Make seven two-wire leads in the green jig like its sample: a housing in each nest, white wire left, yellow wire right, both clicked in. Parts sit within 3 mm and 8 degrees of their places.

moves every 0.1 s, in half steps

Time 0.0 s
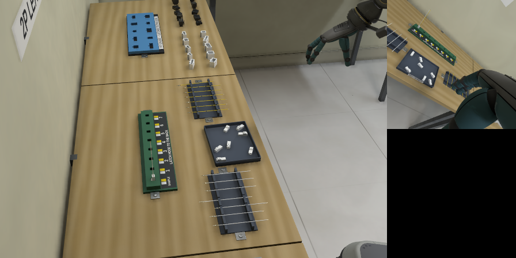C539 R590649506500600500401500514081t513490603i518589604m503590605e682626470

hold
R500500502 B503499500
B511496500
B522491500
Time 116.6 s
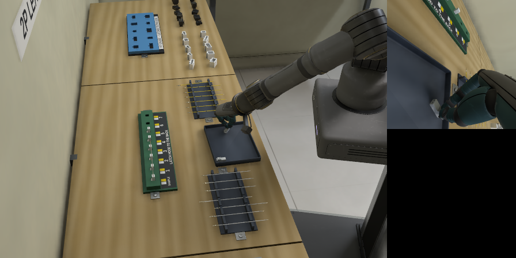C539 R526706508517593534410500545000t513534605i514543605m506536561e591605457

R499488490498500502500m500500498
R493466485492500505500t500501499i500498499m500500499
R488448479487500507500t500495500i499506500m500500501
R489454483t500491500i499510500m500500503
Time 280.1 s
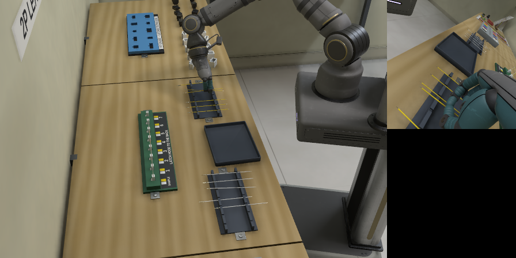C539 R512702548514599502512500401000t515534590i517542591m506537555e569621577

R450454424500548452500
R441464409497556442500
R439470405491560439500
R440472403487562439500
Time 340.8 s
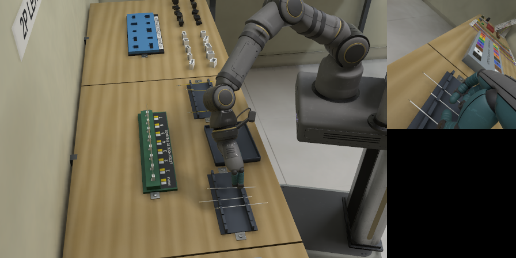C539 R529700443512599502514500401006t515526591i515553592m506537562e559621525

hold
hold
hold
R500510506500502498500
R499520510500506498500
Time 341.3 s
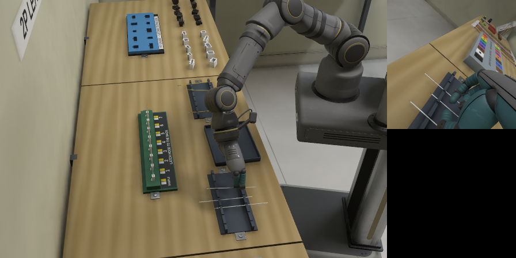C539 R529700443511599502514501401006t515526591i515553592m506537562e559621525

R497536514500508496500
R497544516498510496500t500503500i500497500
R497540512498508496500t500505500i501495500
R499526508i501495500
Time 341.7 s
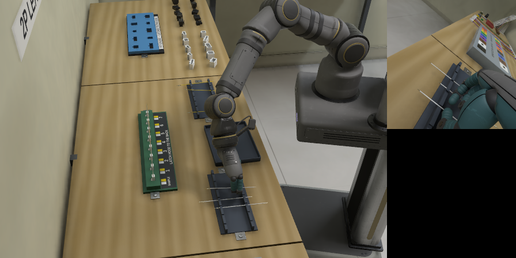C539 R529707445514599501509500400002t515529591i515550592m506537562e557624526

R500512504t500504500i501495500
Ri500495500
R500500502t500503500i500495500
Rt500503499i500496499
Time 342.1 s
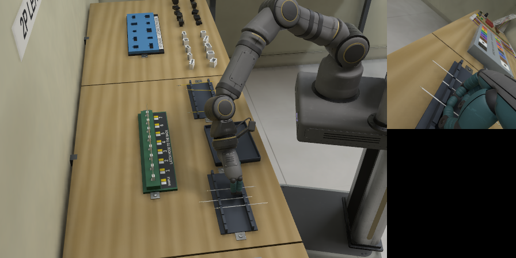C539 R529709445514599501509500400000t515533591i516544592m506537562e557624526

Rt500504499m499500501
Rt500501499
Rt501503498i501496498m500500498
hold
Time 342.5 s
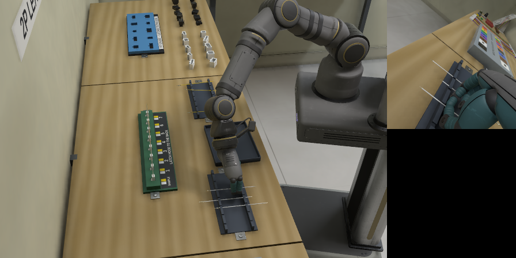C539 R529708445514599501509500400000t515534590i516543592m505537561e557624526

Ri501496498m500500497
R500498502m500500497
R500488502
R500474504t500504498m500500497
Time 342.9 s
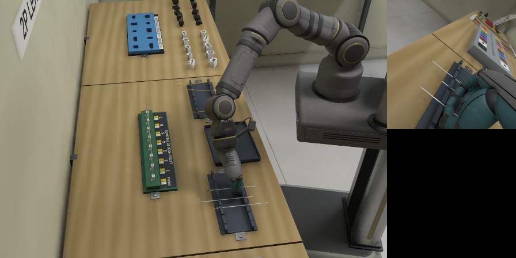C539 R529708445514599501509500400000t515534590i517542592m505537558e557624526

R493454509500506494500
R484440521501512486500
R465438541500526472500t500505498i500496498m500500498
R449446562499540458500
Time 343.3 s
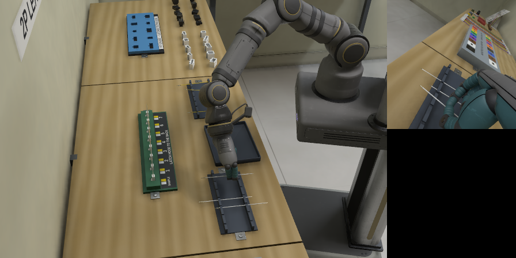C539 R526698449524597500499500400000t515534591i516542592m505537555e559621528

R433458581496552448500
R427466590491558441500i501495496m500501498
R424470594485560439500
R426472598481560438500
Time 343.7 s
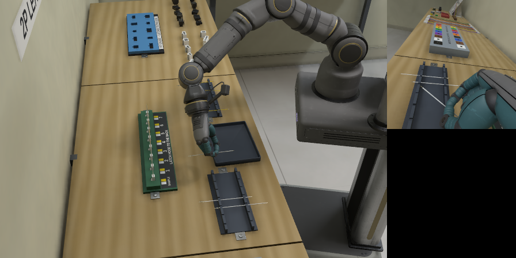C539 R515692463552583481466500406000t515534591i516542592m505538553e556623538

R428472599475560440500t501504498i501496497
R428472601470562443500m500500501
R430474601464562447500
R432474601460562451500
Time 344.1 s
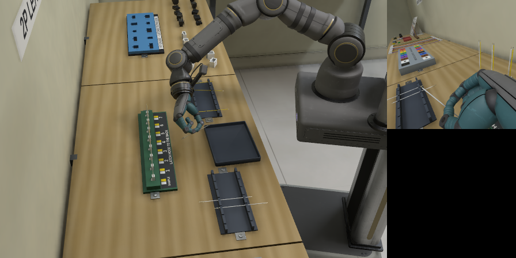C539 R504687477563560451438501422000t515534591i516542592m505538554e554628552

R434476599453562454500
R434476597451562458500
R432476595447562464500
R429478589446562468500
